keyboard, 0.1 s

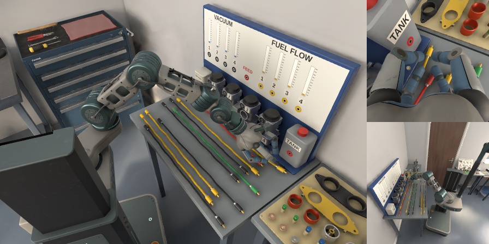R 272 733 555, 68 69 -25, -73 61 -32, 28, tips 0 -24 157, 23 0 158, 0 23 158, -24 0 158. Base. Camera 800, -5 70 72, 100 7 0

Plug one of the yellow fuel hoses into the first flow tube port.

> d10 f5 s3 k1 j1
